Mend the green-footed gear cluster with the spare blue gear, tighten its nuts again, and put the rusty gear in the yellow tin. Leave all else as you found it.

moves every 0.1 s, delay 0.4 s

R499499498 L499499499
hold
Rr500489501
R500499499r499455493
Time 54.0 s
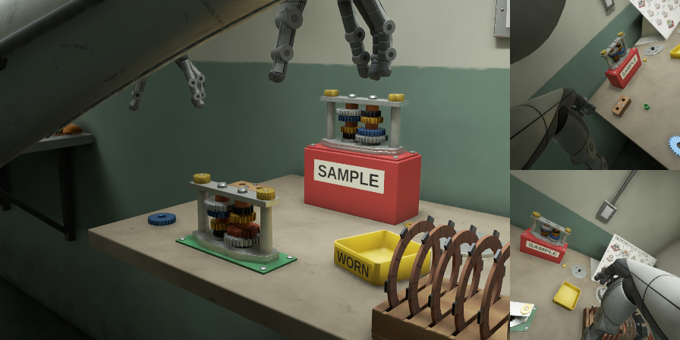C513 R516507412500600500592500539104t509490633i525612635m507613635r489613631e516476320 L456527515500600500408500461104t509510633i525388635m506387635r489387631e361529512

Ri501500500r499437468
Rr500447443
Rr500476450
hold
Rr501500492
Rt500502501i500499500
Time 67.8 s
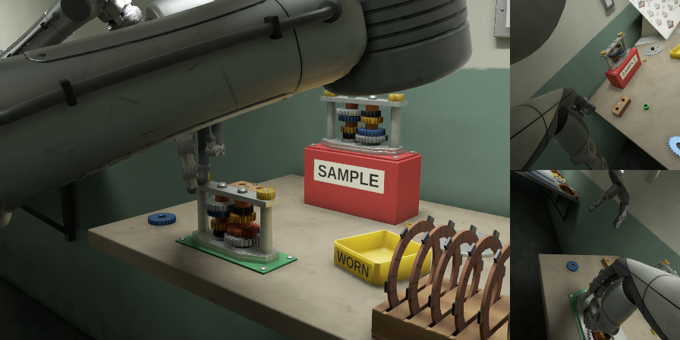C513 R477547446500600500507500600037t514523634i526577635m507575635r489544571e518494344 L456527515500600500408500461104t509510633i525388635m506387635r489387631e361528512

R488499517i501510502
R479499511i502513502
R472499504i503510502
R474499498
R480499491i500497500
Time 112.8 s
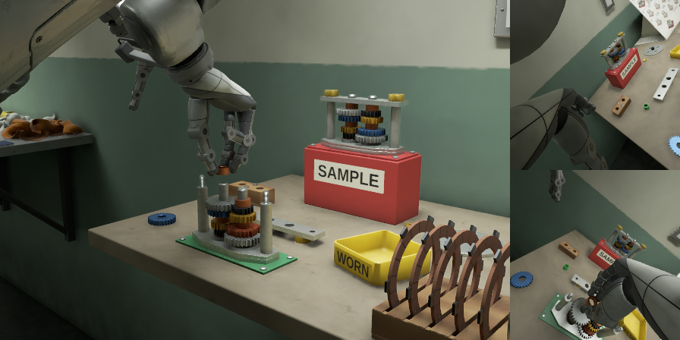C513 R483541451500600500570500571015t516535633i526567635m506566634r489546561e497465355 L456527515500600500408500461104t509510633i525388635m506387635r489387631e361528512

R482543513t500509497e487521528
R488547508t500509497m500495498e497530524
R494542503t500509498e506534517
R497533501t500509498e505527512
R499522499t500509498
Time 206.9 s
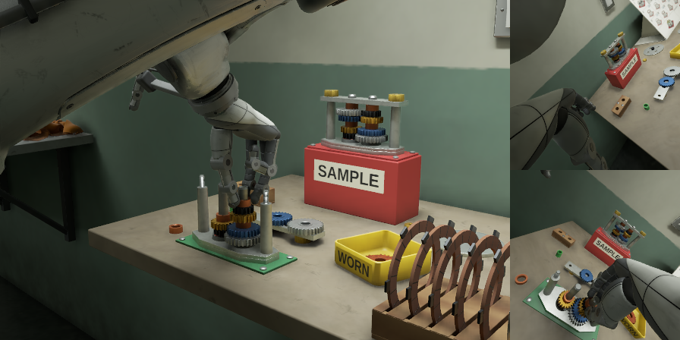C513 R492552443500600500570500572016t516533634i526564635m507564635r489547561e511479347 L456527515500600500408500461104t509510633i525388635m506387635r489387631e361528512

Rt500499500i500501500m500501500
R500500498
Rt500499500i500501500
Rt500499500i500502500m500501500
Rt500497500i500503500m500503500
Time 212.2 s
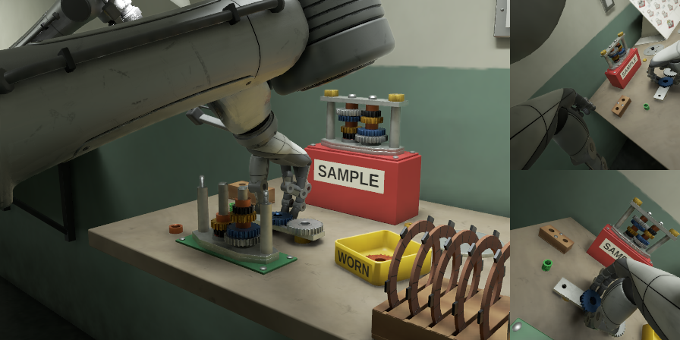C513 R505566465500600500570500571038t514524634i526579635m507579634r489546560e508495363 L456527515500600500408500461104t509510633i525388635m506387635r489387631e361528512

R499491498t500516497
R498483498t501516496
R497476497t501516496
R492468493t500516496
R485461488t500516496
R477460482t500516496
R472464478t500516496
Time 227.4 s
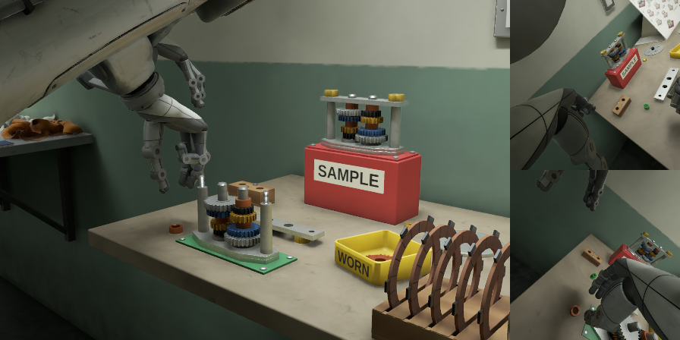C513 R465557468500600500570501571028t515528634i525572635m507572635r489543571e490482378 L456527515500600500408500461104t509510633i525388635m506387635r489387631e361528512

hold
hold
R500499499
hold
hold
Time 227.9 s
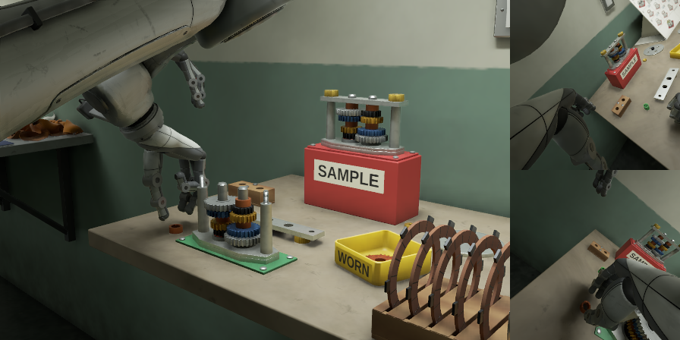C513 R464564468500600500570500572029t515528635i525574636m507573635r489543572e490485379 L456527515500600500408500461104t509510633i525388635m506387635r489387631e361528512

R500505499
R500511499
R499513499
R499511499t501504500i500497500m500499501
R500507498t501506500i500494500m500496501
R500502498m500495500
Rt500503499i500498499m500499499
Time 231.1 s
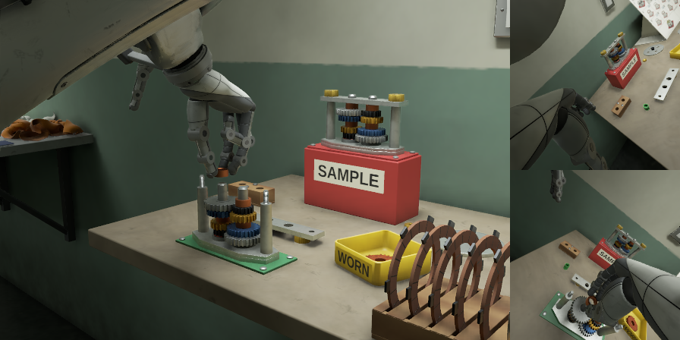C513 R484544449500600500570500572015t516536634i526567635m506567635r489547560e505475354 L456527515500600500408500461104t509510633i525388635m506387635r489387631e361528512

R500504499t500510497
R499508498t500510497
R499510498t500510497
R500511499t500510497
R500512499t499509497i498493498
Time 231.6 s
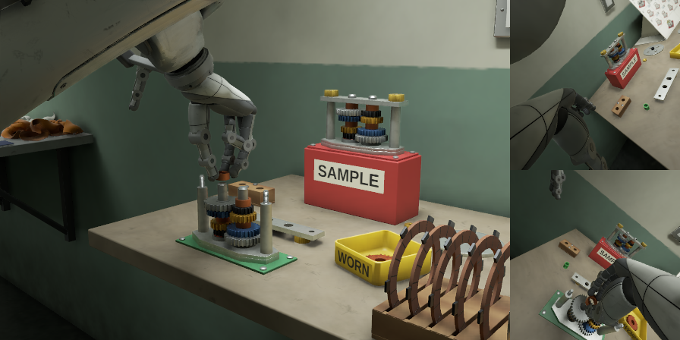C513 R484545449500600500570500571015t516536634i526567635m506567635r489547560e505475354 L456527515500600500408500461104t509510633i525388635m506387635r489387631e361528512

R499511498t499509497
R499507498t499509497
Rt499509497
Rt499509497
Rt499509497
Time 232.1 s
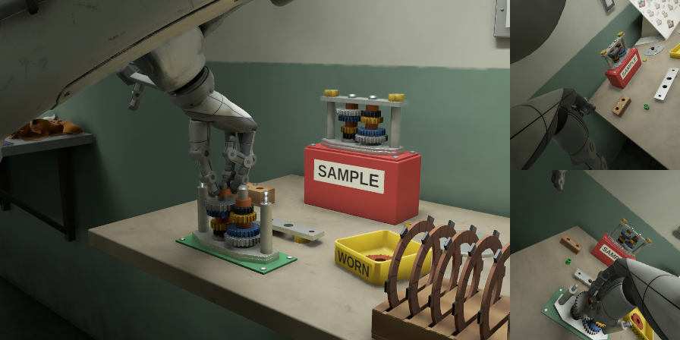C513 R484551449500600500570500571015t516536634i525568635m506567634r489547560e506478356 L456527515500600500408500461104t509510633i525388635m506387635r489387631e361528512

Rt499507498i499495498m500498499
Rt500502500i500498500m500499500
Rt500499500i500501500m500501500
hold
Rt500499500i500501500m500501500
R500499499t500499500i500501500m500501500
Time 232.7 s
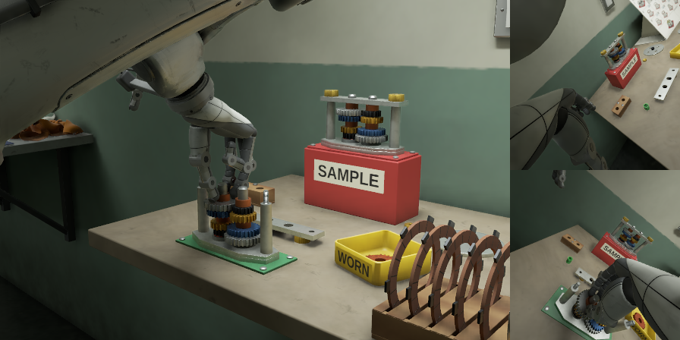C513 R484552449500600500570500572016t516536634i525568635m506568634r489547560e506478356 L456527515500600500408500461104t509510633i525388635m506387635r489387631e361528512

Rt500497500i500503500m500503500
Rt499496500i500504500m500504500
Rt499496500i500503500r500498503
R499498499t499496500r500497507
R499494499r500497507e497496500
R499489498r500499507
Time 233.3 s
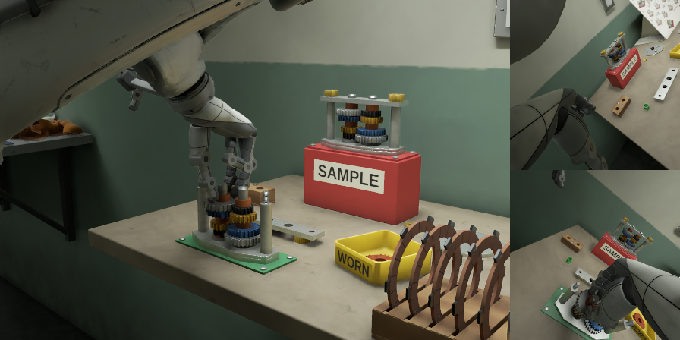C513 R484552449500600500570500571022t516533634i525571635m506570635r489547560e506478356 L456527515500600500408500461104t509510633i525388635m506387635r489387631e361528512

R500482498
R501477500t500498500i500502500m501502500r500500503
R508476505t499496500i500504500m501505500
R516479511
R526490518r500500501
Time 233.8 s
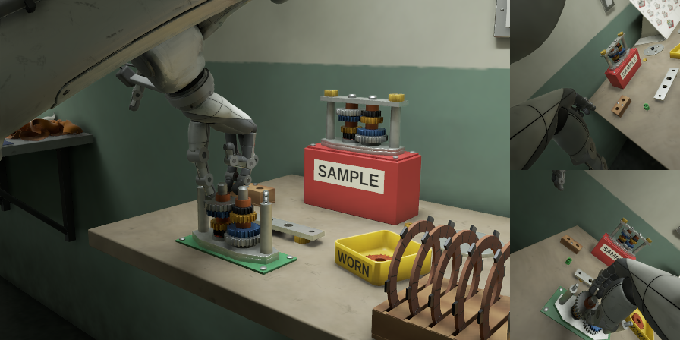C513 R484549449500600500570500572029t515528634i525573635m506573635r489544569e505475355 L456527515500600500408500461104t509510633i525388635m506387635r489387631e361528512

R533503522
R533517522
R529526519
R521534514
R514538509
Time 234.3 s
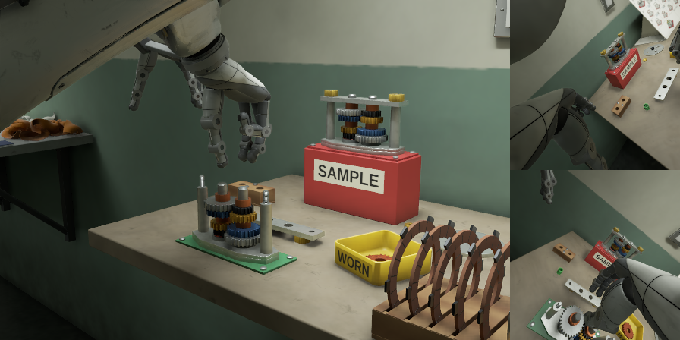C513 R493540455499600500570501572037t514525634i526577635m507578635r489544571e505477356 L456527515500600500408500461104t509510633i525388635m506387635r489387631e361528512

R507533505
R503523501
R500513499
R499506499
hold
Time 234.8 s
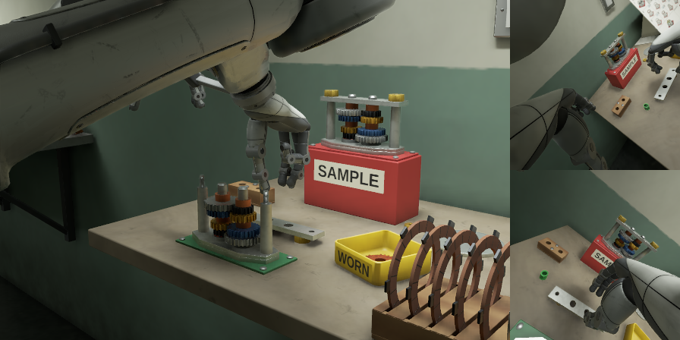C513 R506557464499600499570501572037t514525634i526577635m507578635r489544571e507490362 L456527515500600500408500461104t509510633i525388635m506387635r489387631e361528512

hold
hold
R498506498500498500500
R496512498500497500500
R497515498
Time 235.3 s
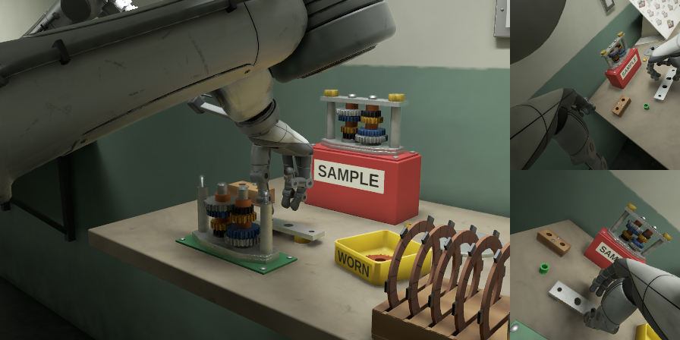C513 R506562464500600500570500572037t514525634i526577635m507578635r489544571e508492362 L456527515500600500408500461104t509510633i525388635m506387635r489387631e361528512

R499513499t500502500i500498500m500499500
R499508499t501505500i500495500m500496500
Ri500495500
Rt501504500i500496500m500496500
Rt500499500i500499500m500501500
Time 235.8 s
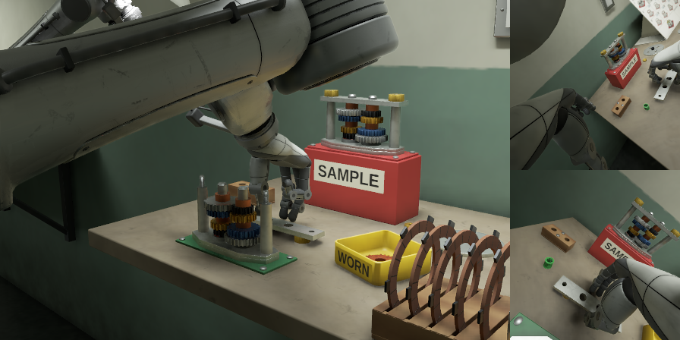C513 R505568464500600500568500573036t514525634i525577635m507578635r489544571e508495363 L456527515500600500408500461104t509510633i525388635m506387635r489387631e361528512

Rt500505499i500497499m499498500r500500499
Rt501512497i499494498m499496499r500500497
Rt501516496i499492498m499493498
Rt501514496m500494498r500500497
Rt501515496i499491498m500493498r500500497
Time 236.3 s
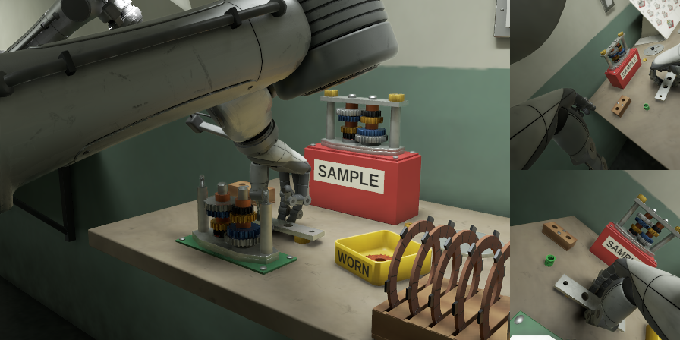C513 R505569464500600500568500573028t515529634i526572635m507574635r489544571e508496363 L456527515500600500408500461104t509510633i525388635m506387635r489387631e361528512

Rt501514496i499490498r500500497
Rt501514496r500500497
Rt501515496r500501497
Rt501515496r500501497
R500496499t501515496r500501497
R500491499t500515496r500501497
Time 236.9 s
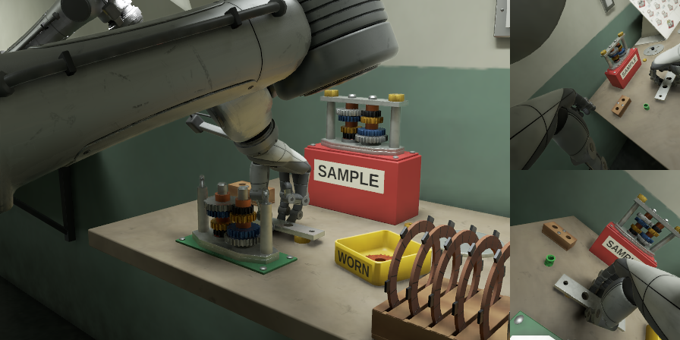C513 R505569464500600500568500573024t515531634i526571635m507572635r489544566e508496363 L456527515500600500408500461104t509510633i525388635m506387635r489387631e361528512

R499483498t500515496
R498475497t500515496r500501499
R495467494t500515496
R491460489500501500500t500515496
R485457483t500515496
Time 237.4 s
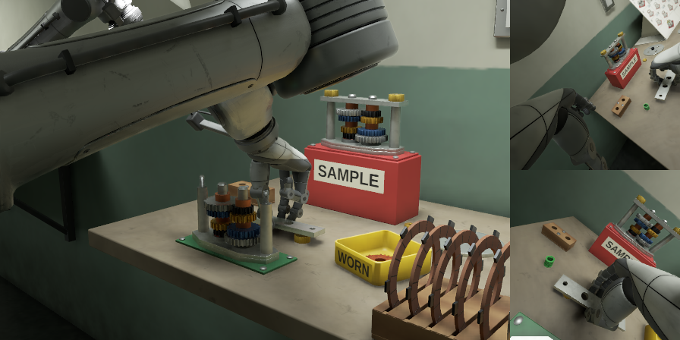C513 R505567464500600500568500573024t515531634i526571636m507572635r489545561e508494362 L456527515500600500408500461104t509510633i525388635m506387635r489387631e361528512

R480460477t500515496
R475470471500501500500t500515496
R472480468t500515496
R475493472t500515496
R483506481t500515496
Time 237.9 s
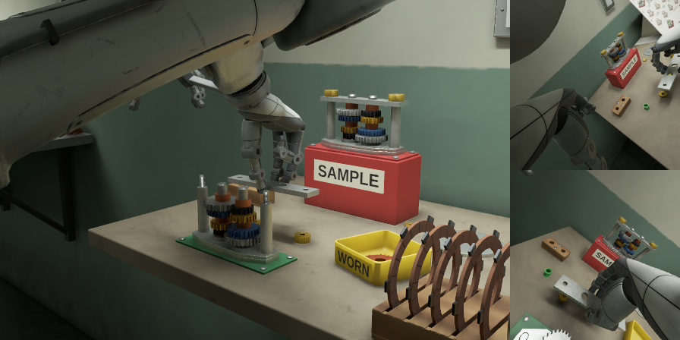C513 R500548459500600500569500573024t515531634i526571636m507572635r489546560e507481356 L456527515500600500408500461104t509510633i525388635m506387635r489387631e361528512

R491509489t500515496
R496505495t500515496
Rt500515496
Rt500515496
Rt500515496
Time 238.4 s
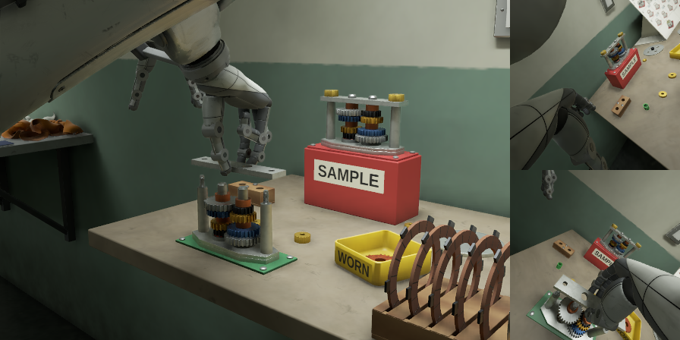C513 R489543446500600501569499572024t515531634i526571636m507572635r489546560e507475349 L456527515500600500408500461104t509510633i525388635m506387635r489387631e361528512

R500501499500502500500t500515496
R500503500500504500500t500515496
R499504501500503500500t500515496
R499505500t500515496
R499507498t500515496
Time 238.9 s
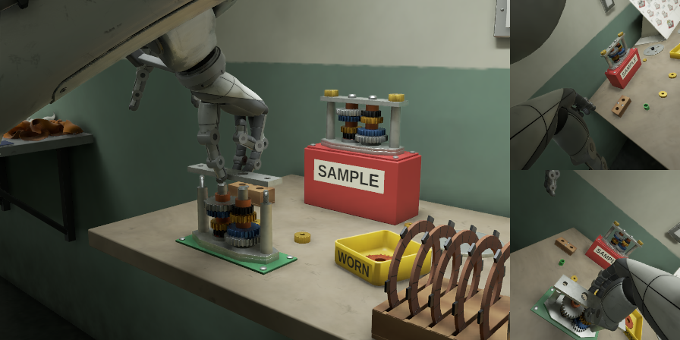C513 R488544446500600500570500571024t515531634i526571636m507572635r489546560e507475350 L456527515500600500408500461104t509510633i525388635m506387635r489387631e361528512

R499507498t500515496
R500507499t500515496
R500508499t500515496
R499506499t500515496
R499502499t500515496
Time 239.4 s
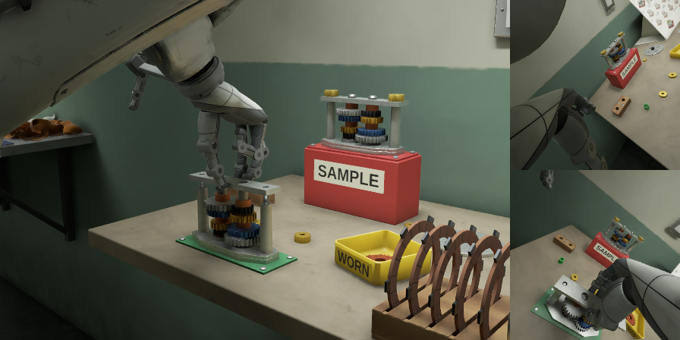C513 R488548446500600500572500569024t515531634i526571636m507572635r489546560e507476351 L456527515500600500408500461104t509510633i525388635m506387635r489387631e361528512

Rt500515496
Rt499515496
Rt499515496
R500500499500501500500t500508498i499496499m500497499
Rt500501500i500500501m500499500
Rt500499500i500501500m500501500
hold
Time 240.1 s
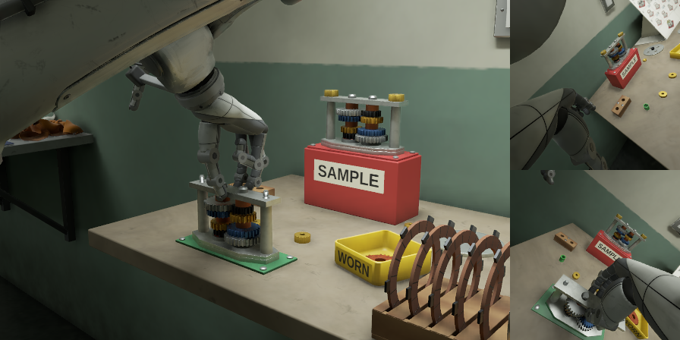C513 R488551446500600500572500569024t515531634i526571636m507572635r489546560e507477352 L456527515500600500408500461104t509510633i525388635m506387635r489387631e361528512

Rt500499500i500501500m500501500
Ri500502500m500502500
R499499498t499496500i500504500m500505500
Rm500504500
Ri500504500m500502500r500499503
Rr500499506
R500496499r500497507
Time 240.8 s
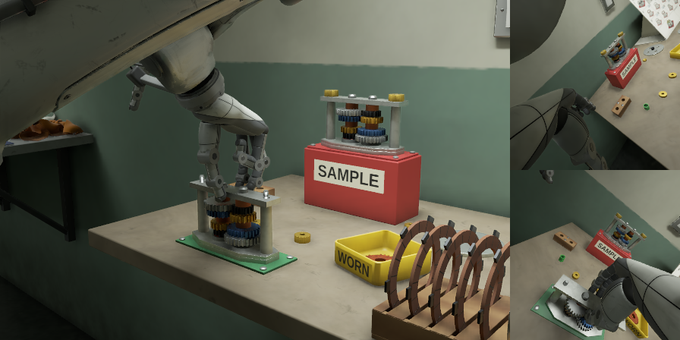C513 R488551446500600500573500569031t515528634i526574636m507575635r489546560e507477352 L456527515500600500408500461104t509510633i525388635m506387635r489387631e361528512

R500492499r500499506
R499487499r500499505
R499482499
R504481499500499500500e498492496
R514483500500498500500i500499499
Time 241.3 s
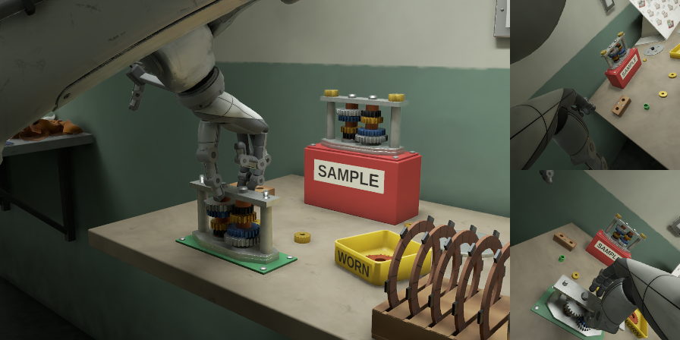C513 R488549446500600500573500569037t514525634i526578636m507577635r489543568e507477352 L456527515500600500408500461104t509510633i525388635m506387635r489387631e361528512

R520491501500498500500
R518504502500498500500
R512511501500498500500
R504511500
R500508499
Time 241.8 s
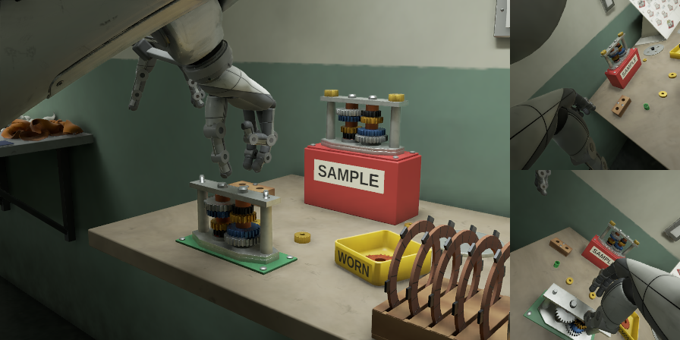C513 R493542447500600500571500570036t514524634i526577635m507577635r489543571e507474349 L456527515500600500408500461104t509510633i525388635m506387635r489387631e361528512

R499506498501500499500
R500508498
R500511499
R500513499t500498501
R501515499
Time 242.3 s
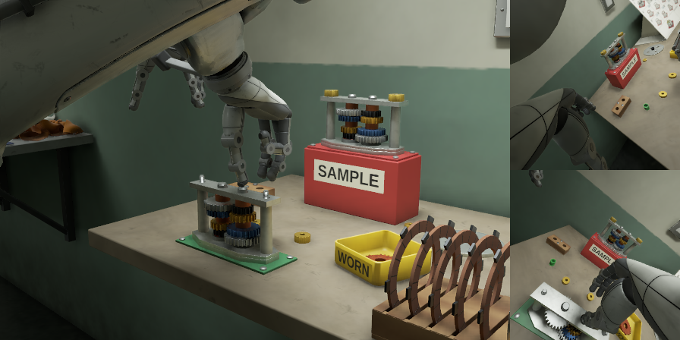C513 R496546447500600500570500572036t514525634i526577635m507577635r489543571e509477349 L456527515500600500408500461104t509510633i525388635m506387635r489387631e361528512

R501516498t499496502
hold
Rt499495502
Rt499494502
Rt499493502
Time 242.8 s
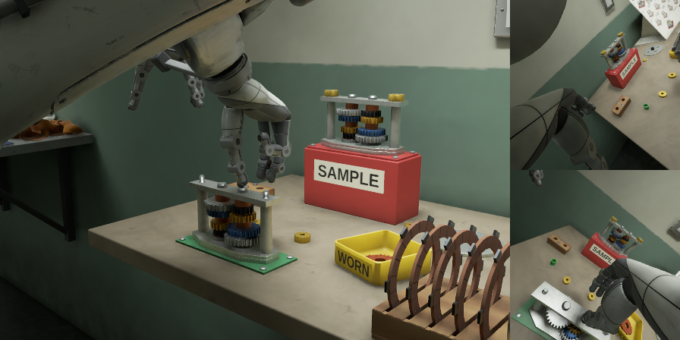C513 R496546448499600500570501572034t515527633i526577635m507577635r489543571e509478349 L455527515500600500408500461104t509510633i525388635m506387635r489387631e361528512

R501512498
R501506498t499493502
R501498498t499492502
R500490498
R499484503t500502500i500498501m500497501
R498484512t501510498i499500500m500499500
